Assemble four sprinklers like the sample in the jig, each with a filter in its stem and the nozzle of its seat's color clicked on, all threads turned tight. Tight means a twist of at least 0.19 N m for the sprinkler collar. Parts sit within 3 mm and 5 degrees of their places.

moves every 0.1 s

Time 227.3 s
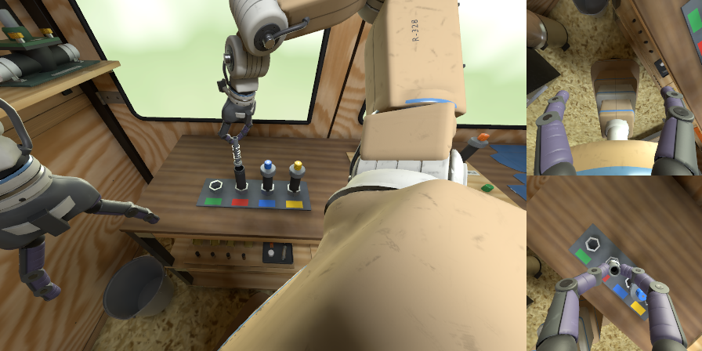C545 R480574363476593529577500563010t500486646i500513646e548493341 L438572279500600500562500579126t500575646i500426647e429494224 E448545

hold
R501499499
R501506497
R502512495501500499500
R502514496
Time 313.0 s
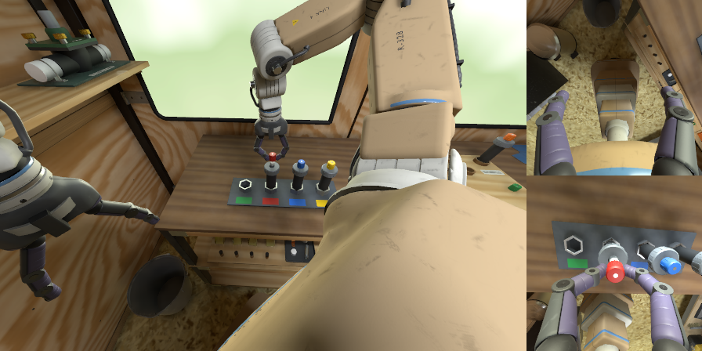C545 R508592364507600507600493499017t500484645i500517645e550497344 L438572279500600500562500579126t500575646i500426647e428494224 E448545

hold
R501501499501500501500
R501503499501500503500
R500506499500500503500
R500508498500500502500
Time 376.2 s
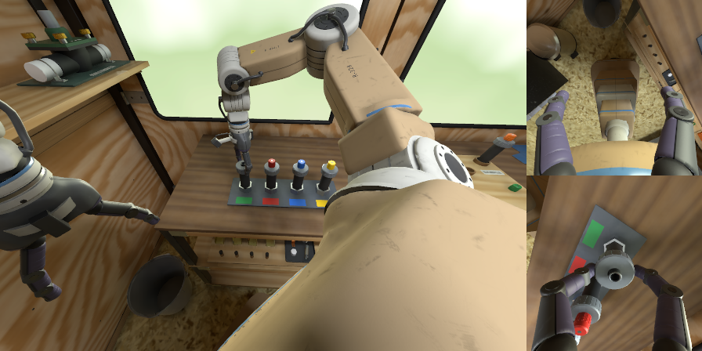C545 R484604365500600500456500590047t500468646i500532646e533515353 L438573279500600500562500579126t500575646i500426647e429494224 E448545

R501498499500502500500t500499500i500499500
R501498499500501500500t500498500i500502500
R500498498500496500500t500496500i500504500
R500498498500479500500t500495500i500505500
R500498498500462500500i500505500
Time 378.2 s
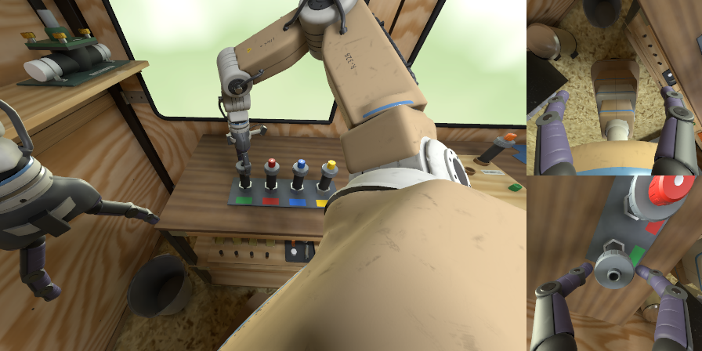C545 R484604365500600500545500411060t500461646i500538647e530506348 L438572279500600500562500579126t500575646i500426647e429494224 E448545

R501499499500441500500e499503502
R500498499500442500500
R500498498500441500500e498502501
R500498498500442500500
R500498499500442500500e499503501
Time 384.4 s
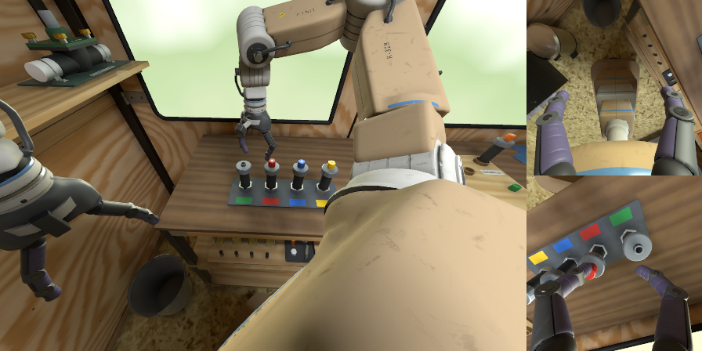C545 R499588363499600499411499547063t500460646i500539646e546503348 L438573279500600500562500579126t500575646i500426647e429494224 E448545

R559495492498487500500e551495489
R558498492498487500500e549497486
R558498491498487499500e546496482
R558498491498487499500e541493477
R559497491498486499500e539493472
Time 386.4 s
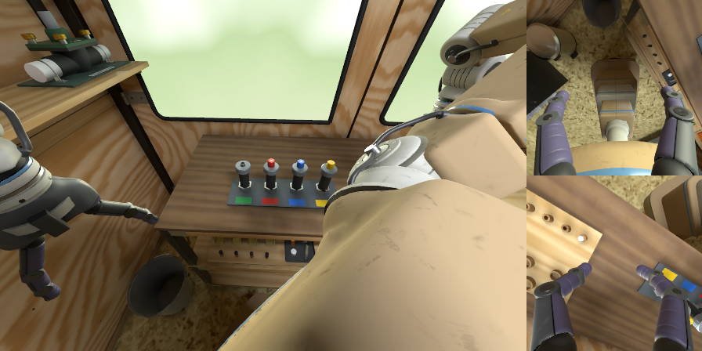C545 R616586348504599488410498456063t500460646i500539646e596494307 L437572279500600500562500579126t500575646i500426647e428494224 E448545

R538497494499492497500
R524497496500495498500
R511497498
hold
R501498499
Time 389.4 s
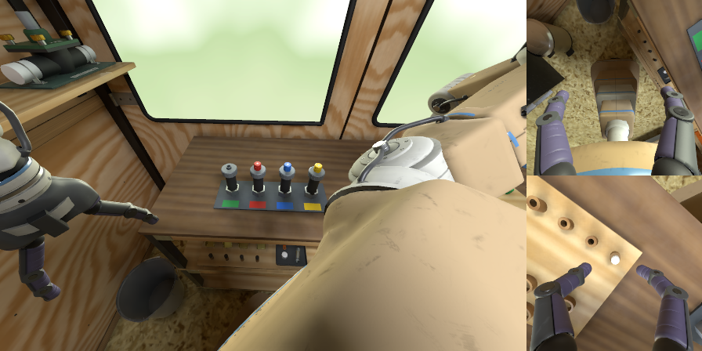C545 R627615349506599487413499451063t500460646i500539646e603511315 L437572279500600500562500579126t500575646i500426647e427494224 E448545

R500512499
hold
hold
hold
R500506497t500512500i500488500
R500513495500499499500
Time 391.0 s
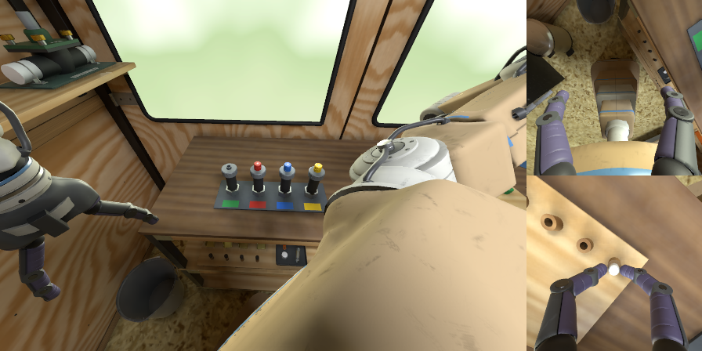C545 R626624348508599488413501450015t500483645i500515645e605517317 L437572279500600500562500579126t500575646i500426647e428494224 E448545

Rt500502501i500498501
Rt500504500i500496500
Rt500505500i500495500
Rt500501499i500498499
Rt500504498i500492497
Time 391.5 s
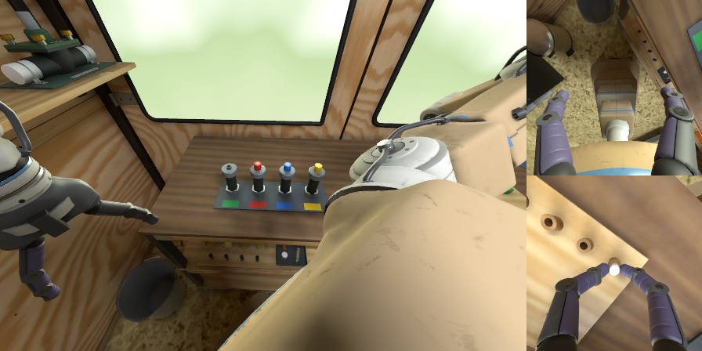C545 R626624348508599488413501450013t500485646i500514647e605517317 L437573279500600500562500579126t500575646i500426647e428494224 E448545

Rt500508496i500486494
Rt500509496i500486494
R500497499t500510496
R500487499t500509497
R500474498
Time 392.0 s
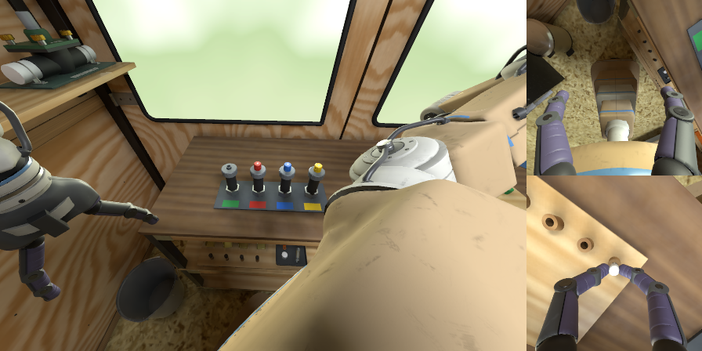C545 R626622348508599488413501450010t500486645i500513646e605516316 L437572279500600500562500579126t500575646i500426647e428494224 E448545

R500460498
R499450498
R494444499500501501500
R486446500500503501500
R475452502500506501500
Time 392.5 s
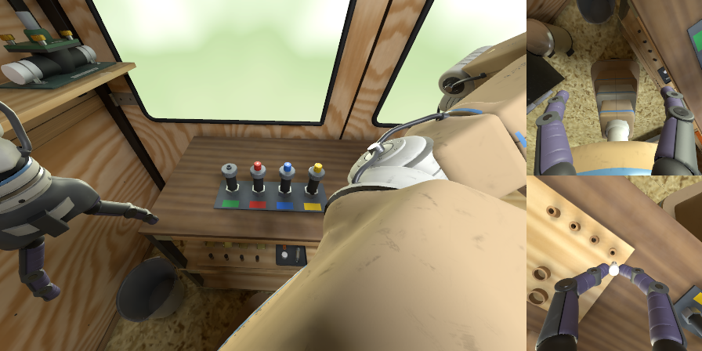C545 R624598348508599488412501452010t500486646i500513646e600501310 L437573279500600500562500579126t500575646i500426647e428494224 E448545

R463458502500509501500
R454469502500511501500e491486495
R449478503499512501500e494492499
R445485504499512501500
R444491503499513501500
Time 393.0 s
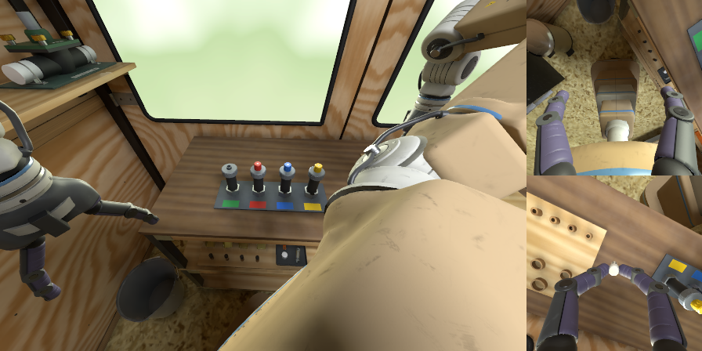C545 R601583350506599487405502469010t500486646i500513646e595493307 L437573279500600500562500579126t500575646i500426647e428494224 E448545

R443495503500513501500
R442498503500514501500
R442499503500514502500
R442500503500514502500
R442500504500513502500
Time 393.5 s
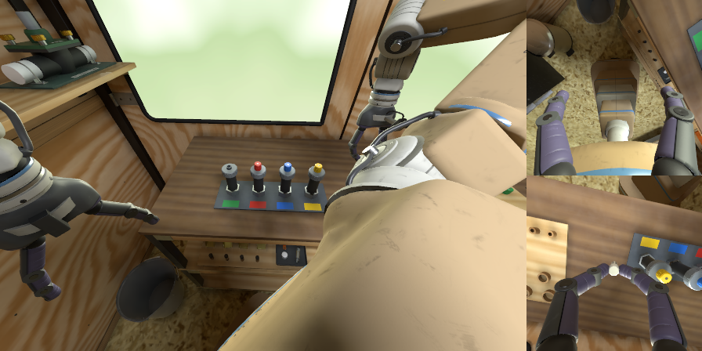C545 R571582352503599486400502492010t500486646i500513646e592495315 L437573279500600500562500579126t500575646i500426647e428494224 E448545

R442499504500513501500e483503527
R443499504500513501500e477498526
R442499503500513502500e476500526
R441499503500514502500e475503528
R442500503500514502500e472504528
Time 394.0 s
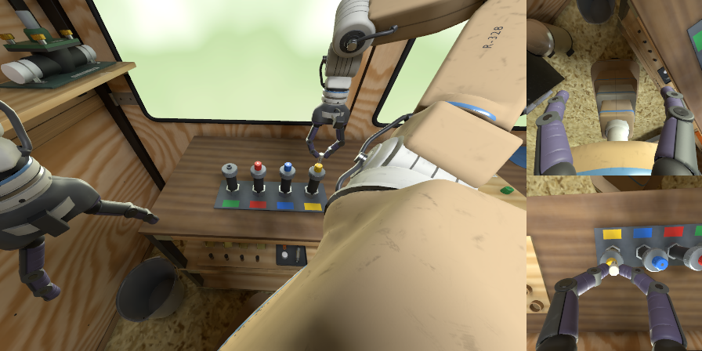C545 R542582355500599486401502515010t500486646i500513646e581494328 L438572279500600500562500579126t500575646i500426647e428494224 E448545

R443499503501513502500e470505527
R443499503501513502500
R443499504500514502500
R443499504500514502500
R442499504500514502500
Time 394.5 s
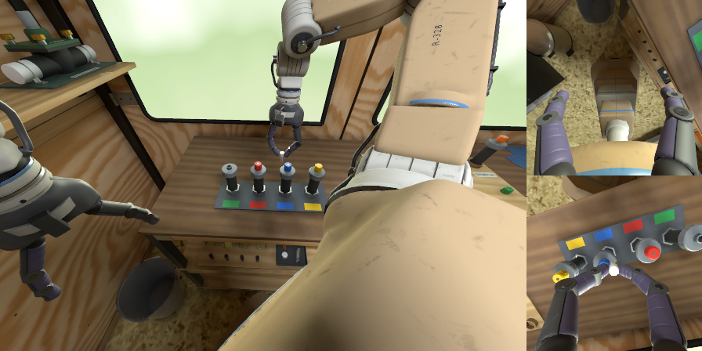C545 R512582358497599487407502538010t500486646i500513646e561494339 L438573279500600500562500579126t500575646i500426647e428494224 E448545

R442498503501513502500
R442498503501513502500e455507511
R442498504501514502500e456515513
R445500504500513502500e457520513
R449501503500512502500e458518508
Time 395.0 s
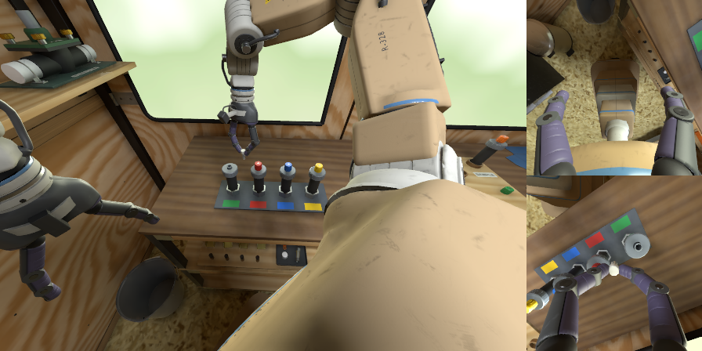C545 R483582360493599489419501558010t500486646i500513646e537498345 L438572279500600500562500579126t500575646i500426647e429494224 E448545

R464507501501509502500
R479512500501505501500
R493509500
R498503500500501501500
hold
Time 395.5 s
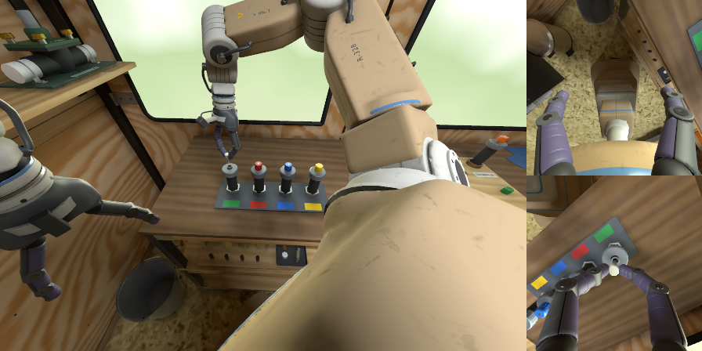C545 R472587361492599489424501565010t500486646i500513646e529502346 L438572279500600500562500579126t500575646i500426647e429494224 E448545

hold
R500507500
R500515501499500500500
R500518501
R500516500
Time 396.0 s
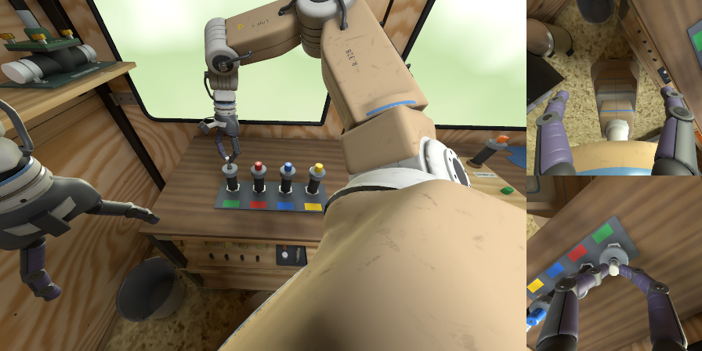C545 R472592361492599488424501565010t500486646i500513646e528505347 L438572279500600500562500579126t500575646i500426647e429494224 E448545

R500515498
R501514498
R501508498
hold
hold
R500499499500500500500t500507497i500490496
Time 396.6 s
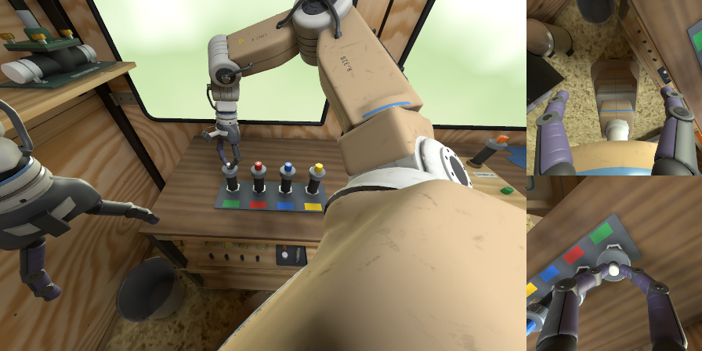C545 R472598361492599488424501565010t500486646i500513646e527508349 L438572279500600500562500579126t500575646i500426647e429494224 E448545

R500498499t500502499i500497499
Rt500499500i500501500
R501495498t500497500i500503500
R501486498t500495500i500505500
R504478498t500484500i500517500
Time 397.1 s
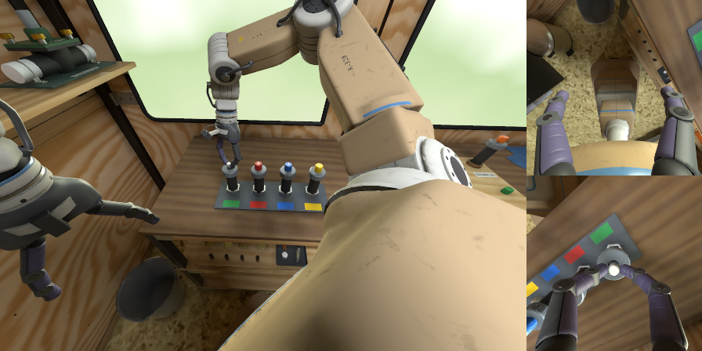C545 R472596361492599488424501565017t500482646i500516646e528507348 L438572279500600500562500579126t500575646i500426647e429494224 E448545

R520476498t500487500i500515500
R539479497501500499500i500510500
R552486497t500498500
R557493497501500498500i500501500
R557497497501500498500
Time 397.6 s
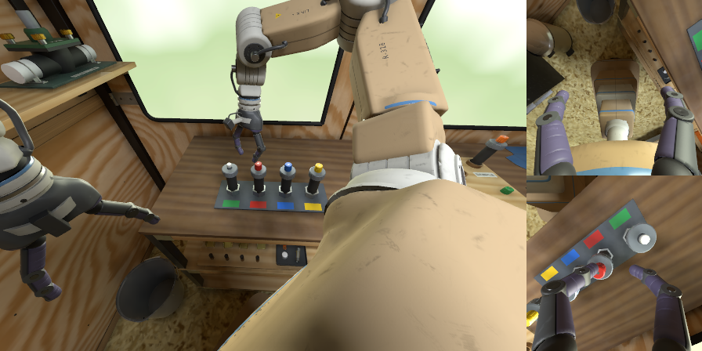C545 R492588361492599490424500565043t500470646i500529646e547503348 L438572279500600500562500579126t500575646i500426647e429494224 E448545

R557498496501500498500
R559498496501500498500e549505491
R558498496501500498500e544499485
R557498496501500498500e541496480
R557498496502500498500e538494476
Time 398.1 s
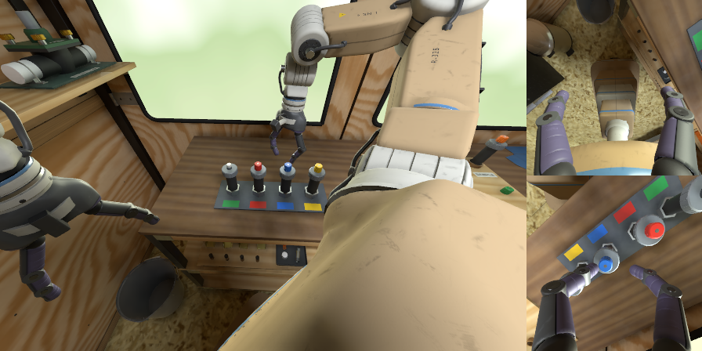C545 R521588360493599492424500565043t500470646i500530646e573505342 L438572279500600500562500579126t500575646i500426647e428494224 E448545

R559498496502500497500e534488470
R559497496e529485467
R559497496501500498500e527489467
R559497496501500498500
R558498496501500498500
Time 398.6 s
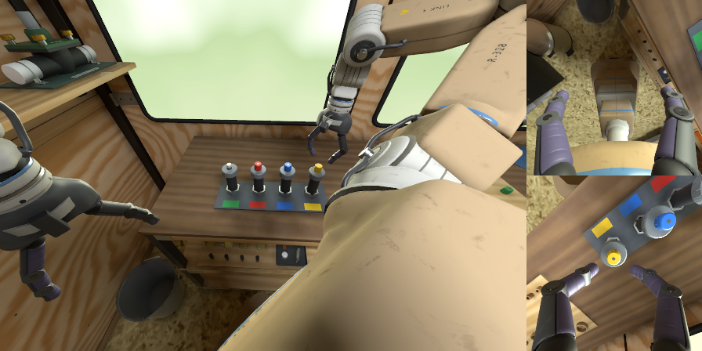C545 R550587359495600494424500565043t500470646i500530646e591501325 L438573279500600500562500579126t500575646i500426647e428494224 E448545

R558498497502500498500
R557497497502500498500
R558497496502500498500e512499476
R559497496e510500479
R557498496501500498500
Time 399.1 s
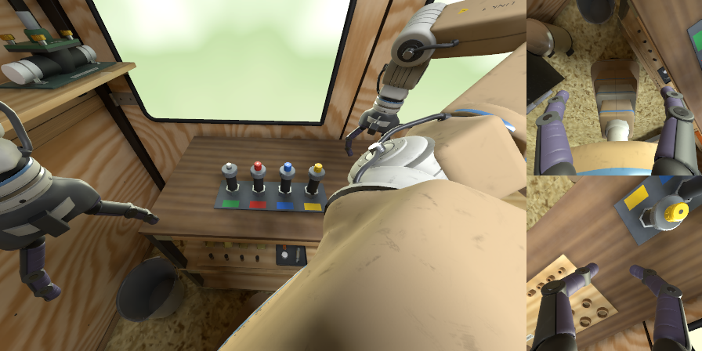C545 R580587358496600497424499565043t500470646i500530646e599499310 L437573279500600500562500579126t500575646i500426647e428494224 E448545

R558497497502500497500
R557497497
R556497497502500498500
R553498497502500498500
R542498498
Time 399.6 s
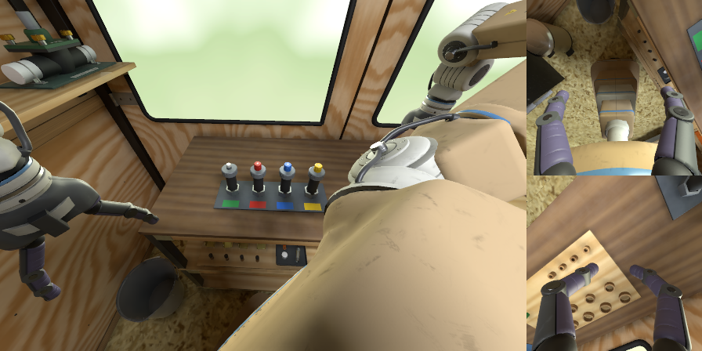C545 R609587357498600500424499565043t500470646i500530646e601499305 L437572279500600500562500579126t500575646i500426647e428494224 E448545

R529497498501500498500
R516497499
hold
hold
hold
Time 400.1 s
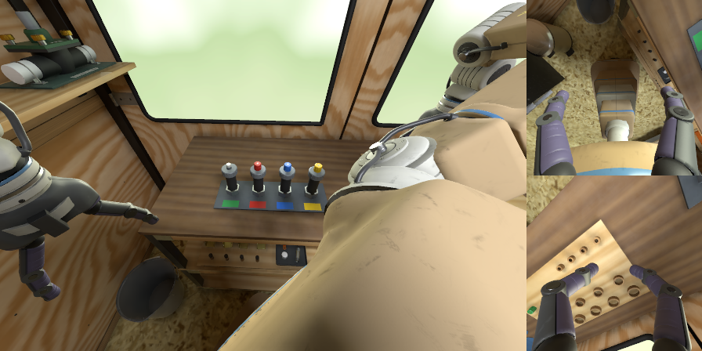C545 R617586357499600500424499565043t500470646i500530646e600499305 L437573279500600500562500579126t500575646i500426647e428494224 E448545

B499499500
B495496500
B490493500
B484489500
B479485500
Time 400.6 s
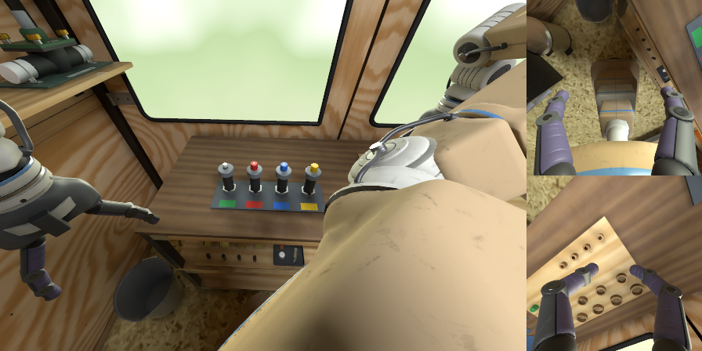C545 R618586357500600500424500565043t500470646i500530646e601499305 L438573279500600500562500579126t500575646i500426647e429494224 E448545

B474481500
B469477500
B464474500
B461472500
B457469500
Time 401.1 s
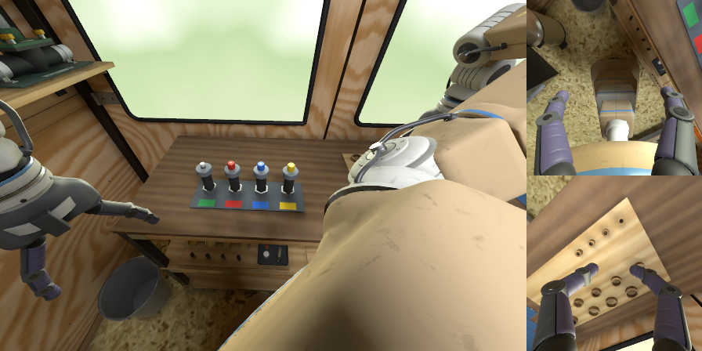C545 R618586357500600500424500565043t500470646i500530646e601499305 L438573279500600500562500579126t500575646i500426647e428494224 E448545

B455468500
B453466499
B450464499
B450464500
B449463500
